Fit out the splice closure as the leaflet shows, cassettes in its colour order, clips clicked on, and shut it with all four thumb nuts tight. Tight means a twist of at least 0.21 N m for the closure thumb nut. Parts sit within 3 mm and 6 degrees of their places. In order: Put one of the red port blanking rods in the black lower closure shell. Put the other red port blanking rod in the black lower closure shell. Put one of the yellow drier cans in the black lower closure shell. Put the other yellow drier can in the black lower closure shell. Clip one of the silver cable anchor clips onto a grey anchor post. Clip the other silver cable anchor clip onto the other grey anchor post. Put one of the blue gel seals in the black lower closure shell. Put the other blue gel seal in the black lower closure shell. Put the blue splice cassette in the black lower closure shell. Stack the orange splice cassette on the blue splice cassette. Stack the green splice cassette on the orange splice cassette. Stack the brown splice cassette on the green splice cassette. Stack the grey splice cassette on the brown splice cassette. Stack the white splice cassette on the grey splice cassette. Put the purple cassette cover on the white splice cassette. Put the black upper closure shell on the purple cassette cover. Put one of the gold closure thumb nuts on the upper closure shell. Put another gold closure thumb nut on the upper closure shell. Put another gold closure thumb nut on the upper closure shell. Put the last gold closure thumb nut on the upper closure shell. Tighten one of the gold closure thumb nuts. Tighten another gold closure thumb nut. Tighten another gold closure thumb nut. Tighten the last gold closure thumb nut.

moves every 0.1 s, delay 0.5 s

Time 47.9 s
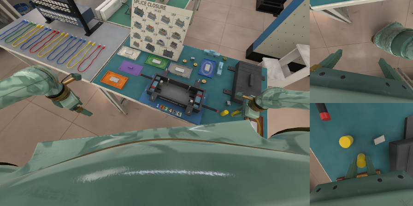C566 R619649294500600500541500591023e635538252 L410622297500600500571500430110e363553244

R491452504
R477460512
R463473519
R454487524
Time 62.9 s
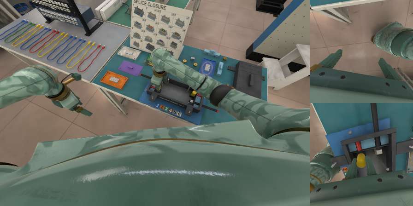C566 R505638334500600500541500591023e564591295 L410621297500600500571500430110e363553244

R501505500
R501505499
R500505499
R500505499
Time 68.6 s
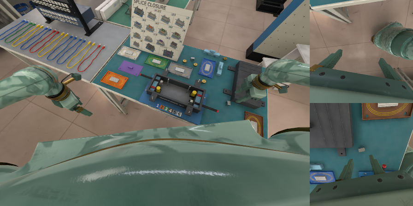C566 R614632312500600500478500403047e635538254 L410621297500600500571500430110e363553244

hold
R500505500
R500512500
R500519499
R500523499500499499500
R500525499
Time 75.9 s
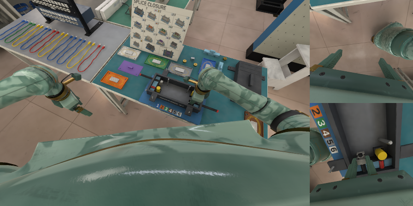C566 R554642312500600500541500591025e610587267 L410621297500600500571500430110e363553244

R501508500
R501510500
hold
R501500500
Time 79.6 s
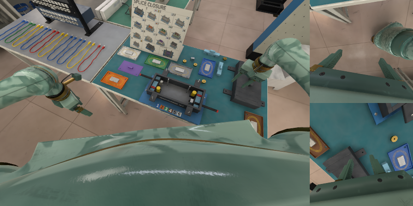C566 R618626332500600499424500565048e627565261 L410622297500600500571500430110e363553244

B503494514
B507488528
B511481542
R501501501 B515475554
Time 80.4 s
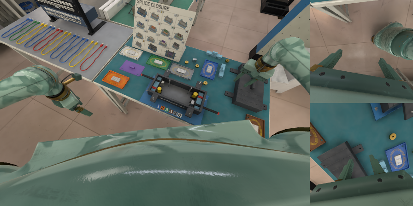C566 R620625332501600501422500563048e628565261 L410622297500600500571500430110e363553244

B519469570
B517472563
B514476553
B511482540
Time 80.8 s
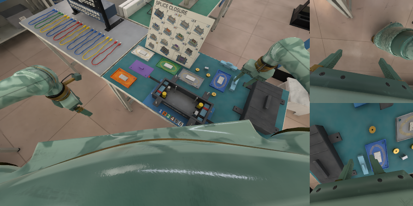C566 R620626332500600500422500563048e627565261 L410622297500600500571500430110e363553244

B507489526
B503495512
hold
hold
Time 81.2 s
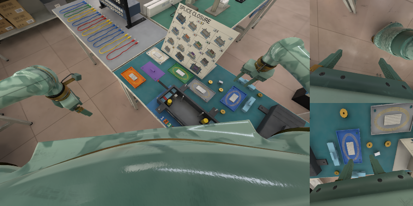C566 R620626332500600500422500563048e627565264 L409622297500600500571500430110e363553241

hold
hold
hold
hold
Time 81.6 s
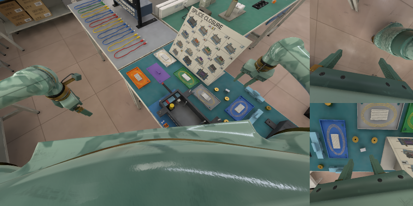C566 R620626332500600500422500563048e627565260 L409622297500600500571500430110e363553243

R499507500
R499516501
R498522501
R498524501500499500500
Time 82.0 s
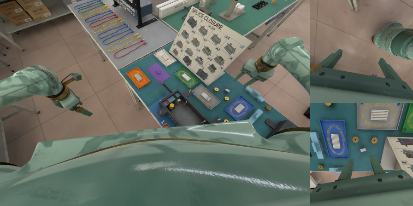C566 R620626332500600500422500563048e627565260 L410622297500600500571500430110e363553244

R498524500
R498522501
R498518501500500500500
R498514501
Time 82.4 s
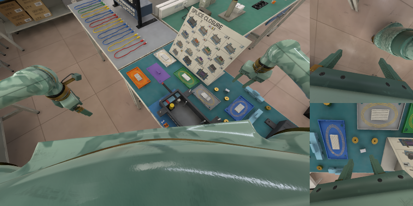C566 R620629332500600500422500563048e626567261 L410622297500600500571500430110e363553244

R499507500
hold
hold
hold
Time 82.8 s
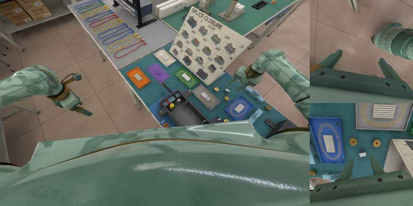C566 R619639333500600500421500562048e623573262 L410622297500600500571500430110e363553244

hold
R501505501
R501511502
R501515503500499500500
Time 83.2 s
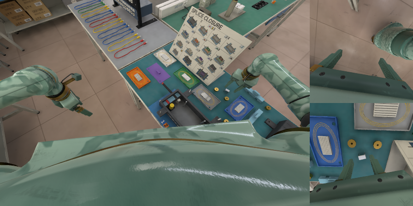C566 R618643333500600500421500562048e621575262 L410622297500600500571500430110e363553244

R501516503
R501514502
R500512500
R500507500
R500504500
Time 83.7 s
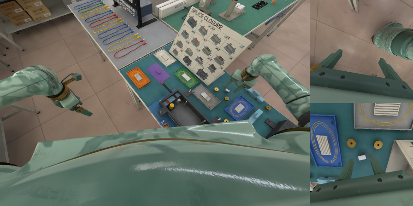C566 R619645333500600500421500562048e620576263 L410622297500600500571500430110e363553244

hold
hold
R500500499501500500460
R500500499501500500460
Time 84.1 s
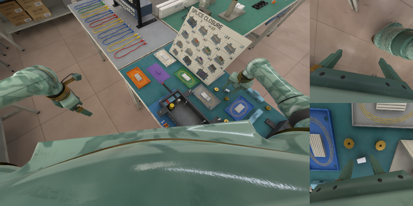C566 R619651334500600500421500561048e617579265 L410622297500600500571500430110e363553244

R500499500500500500460
R500499500500500500490
R500500500500500500490
R500500500500500500490
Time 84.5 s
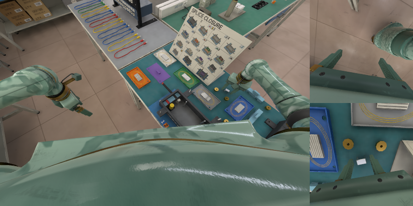C566 R619652334500600500421500561048e617580265 L410622297500600500571500430110e363553244

hold
hold
hold
hold
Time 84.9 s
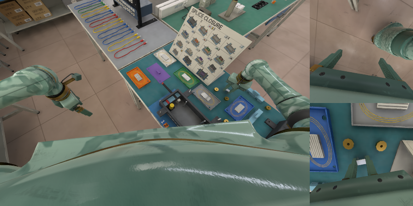C566 R619652334500600500421500561025e617580264 L410622297500600500571500430110e363553244

R500490499
R500479499
R501469499
R500462499
R498456499499503501500
R493452498499507501500e513478498
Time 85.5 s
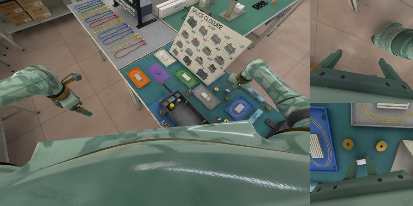C566 R619653334500600500421500561025e617580264 L410622297500600500571500430110e363553244

R479458495500514500500
R463469490499521500500
R452483487499526501500
R448494486499529501500
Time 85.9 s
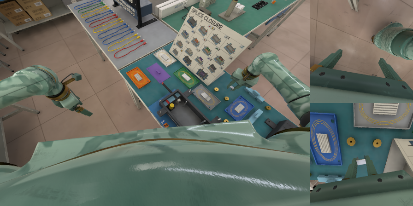C566 R619641334500600501421500561025e622574263 L410622297500600500571500430110e363553244

R446499486499531501500
R446500487500533501500
R447500487500533501500e488514512
R447500487499534501500e485516515
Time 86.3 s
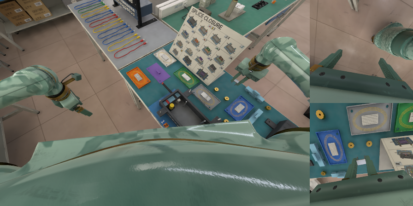C566 R610624332501600501434500575025e627565262 L410622297500600500571500430110e363553244

R448499487499533501500e484515518
R448499487500533501500e482515520
R448499486500533501500e479514522
R447500486499533501500e475513524
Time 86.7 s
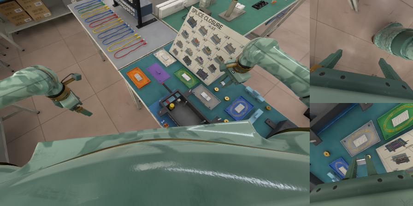C566 R588622327501600500473500596025e625566265 L410622297500600500571500430110e363553244

R448501487499531501500e472513525
R452503488500528501500e472513522
R459510489500523501500e473515515
R469518491500519501500
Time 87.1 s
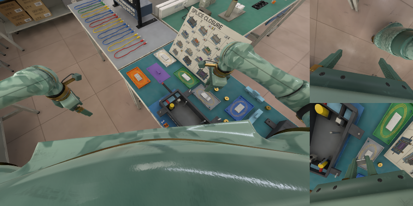C566 R566622321501600500522500598025e618573272 L410622297500600500571500430110e363553244

R480524494500515501500
R489525497500512500500
R496522499500507500500
R499518500500504500500
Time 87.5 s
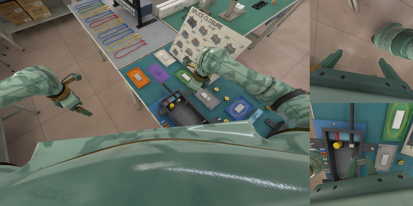C566 R544623316501600500562500578025e607579283 L410622297500600500571500430110e363553244

R500510499
R501503499
hold
hold
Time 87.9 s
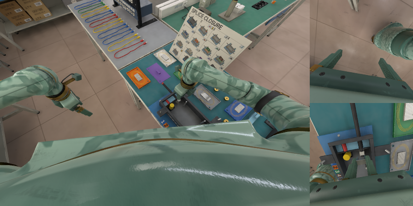C566 R535631314500600500577500563025e599585284 L410622297500600500571500430110e363553244

hold
R501500501
R503501501
R504502501
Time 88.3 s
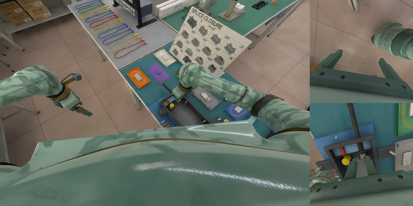C566 R534638314501600499581500559025e598588281 L410622297500600500571500430110e363553244

R503504501
R501505501
R500505500
R500505500
R500506500
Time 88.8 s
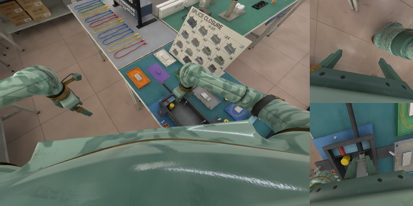C566 R535638314501600499581500559025e598588281 L410622297500600500571500430110e363553244

R500506499
R501506500
R500505500
R500505500
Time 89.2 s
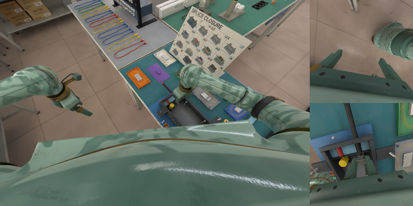C566 R536640314501600499581500559025e599588280 L410622297500600500571500430110e363553244

R500506500
R500506500
R500505500
R501506500
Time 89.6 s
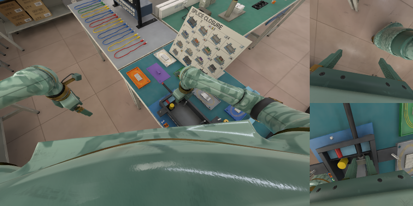C566 R536643314500600499581500559025e598589279 L410622297500600500571500430110e363553244

R501509500
R501511500
R500500500
R501500500500500500500
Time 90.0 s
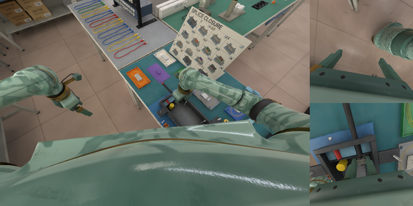C566 R535645314501600500581500559025e598590279 L410622297500600500571500430110e363553244

hold
hold
hold
hold
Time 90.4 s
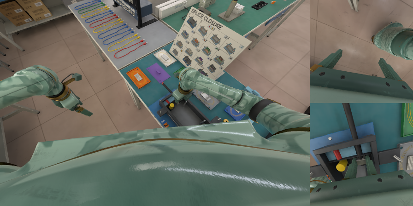C566 R536645315500600500581500559025e598590279 L410622298500600500571500430110e363553245

R501500500500500500511
hold
hold
hold
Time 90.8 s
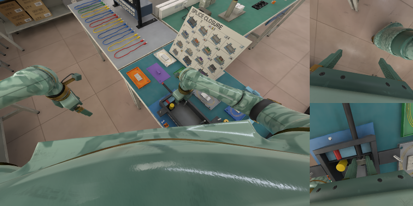C566 R536645314500600500581500559025e598590279 L410622297500600500571500430110e363553244

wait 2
R500498500
R500490500
R500481500
R502472500
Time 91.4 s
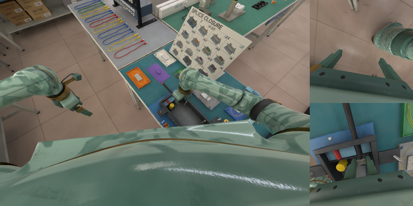C566 R536645314500600500581500559036e598590278 L410622297500600500571500430110e363553244

R506466501
R518467503
R532471506500500500497
R544482509500500500497e531479486
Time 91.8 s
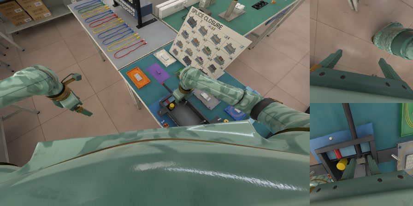C566 R536642314500600500581500559036e598589279 L410622297500600500571500430110e363553244

R550493511e530482479
R553499511e529482477
R554500511e527480477
R554500511e524480479
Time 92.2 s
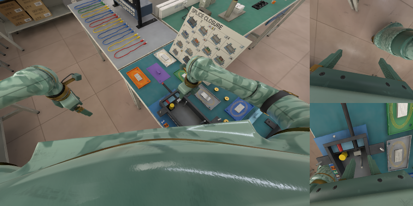C566 R541629315500600500581500559036e603582283 L410622297500600500571500430110e363553244

R553500511
R553500511
R552499511500501500500
R553499511
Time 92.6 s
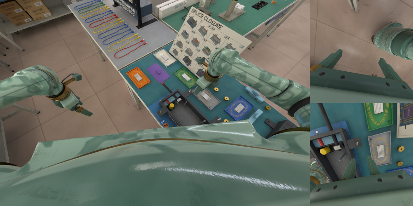C566 R562626320500600500581500559033e616574275 L410622297500600500571500430110e363553244

R553500511
R553500511
R553500511
R553499511501501499500
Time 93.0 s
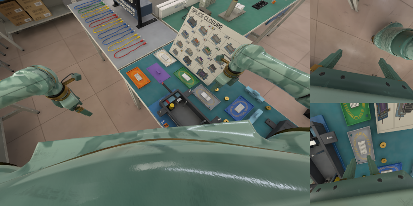C566 R585626324500600499581501559033e625565266 L410622297500600500571500430110e363553244

R552499511
R552500511
R551501511
R549503511
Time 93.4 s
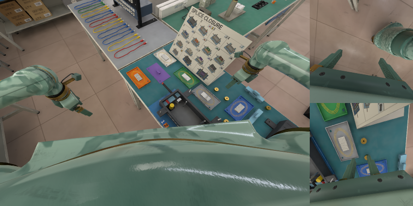C566 R605626328499600499581501558033e629558262 L410622297500600500571500430110e363553244

R546507510
R536516508
R525524505
R513527503
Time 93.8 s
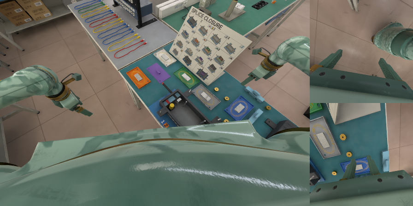C566 R630626333499600500582501558033e630556262 L410622297500600500571500430110e363553244

R505527502
R501523501
R499518501
R499510501
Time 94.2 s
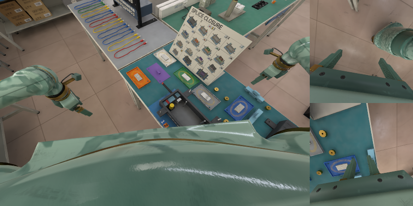C566 R648630337499600500582501557033e625561269 L410622297500600500571500430110e363553244

hold
hold
hold
hold
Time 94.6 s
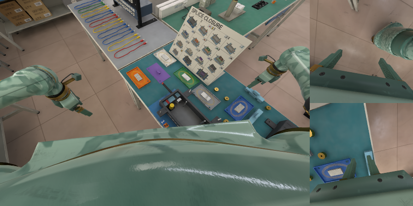C566 R651641337500600500582500558033e621567274 L410622297500600500571500430110e363553244

R500490500 L500492500
R500480499 L500483500
R500471499 L499477499
R500465499 L498475499
R501460499 L495477501
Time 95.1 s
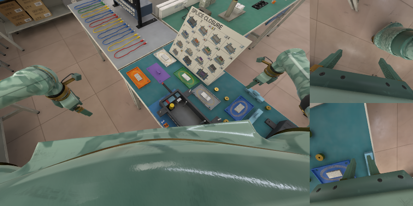C566 R650643338500600500582500558033e619568275 L410622297500600500571500430110e363553244

R502458498500501501500 L493481502
R505461496 L495489501
R509467492500502501500
R513477489
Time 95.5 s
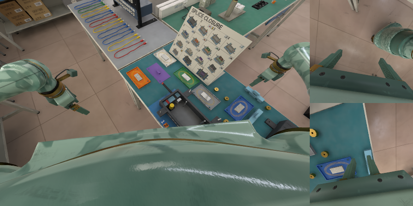C566 R650633338501600500582499558033e622565272 L409614297500600500571500430110e362551243

R515487487499502500500
R510495491
hold
hold
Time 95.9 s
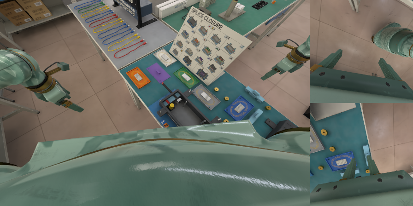C566 R652617336500600500582500557033e627557269 L407608298500600500571500430110e361547242

hold
B499498501
B497494504
B496491507
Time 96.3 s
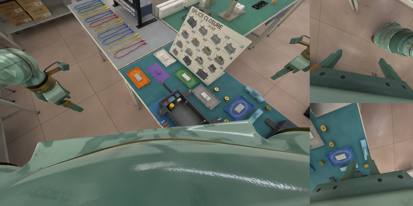C566 R656612332500600500584500555033e630553266 L407608298500600500571500430110e361547242

L501499499 B497492505
hold
hold
hold
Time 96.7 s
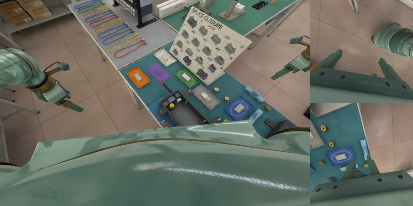C566 R657612332500600500584500555033e630553265 L407608298500600500571499430110e361547243

hold
hold
hold
hold
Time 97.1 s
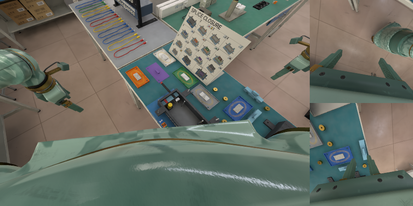C566 R656612332500600500584500555033e629553266 L407608298500600500571500430110e361547242

hold
hold
hold
R500503500 L500503500
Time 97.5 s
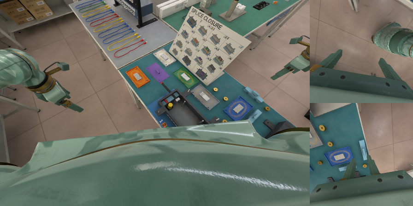C566 R656612332500600500584500555033e629553266 L407608298500600500571500430110e361547242

R500510500e500509501 L500510500e500511501
R500519500e501516501 L500519500e499519501
R500524500e502520500 L500524500e499523501
R500523500e502519500 L500523500e499522501
R500520500500500500500e502517500 L500521499e499521501
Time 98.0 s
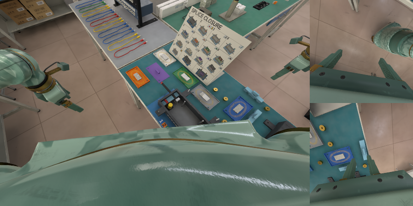C566 R656612332500600500584500555033e630553266 L407608298500600500571500430110e361547242

R500515499e503513499 L500515499e498518501
Re503507498 L500507499e498512500
hold
hold
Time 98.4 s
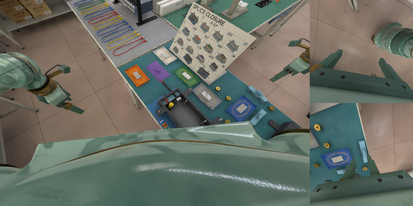C566 R657614330500600499584500555033e630552264 L407610296500600499571500430110e361547240

hold
hold
R505504494
R510509489
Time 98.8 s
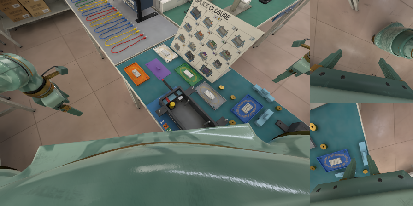C566 R657612328500600499584500555033e632550261 L408607293500600500571500430110e361547238

R511517488501500500500
R508525491
R505527494500499500500
R502525497
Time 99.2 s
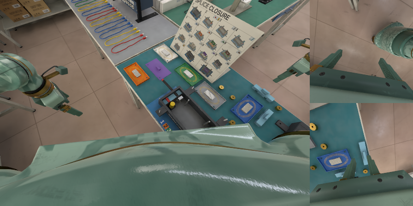C566 R657612328500600499584500555033e632550261 L408607293500600500571500430110e361547238

R500521499
R500517500
R500509500
hold
